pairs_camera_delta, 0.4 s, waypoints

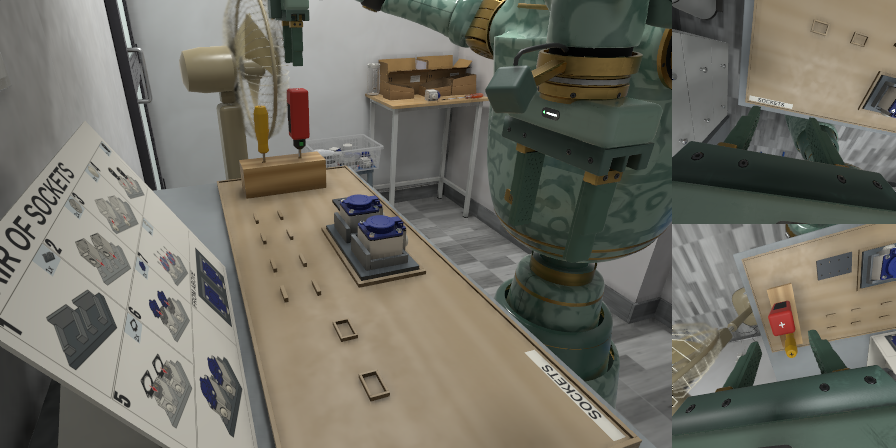R -90 -352 930, 0 90 44, 31 42 -85, 64. L 194 4 401, 1 89 46, -31 -43 85, 62. Base. Camera 1236, -2 -90 -44

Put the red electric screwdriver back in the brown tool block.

done
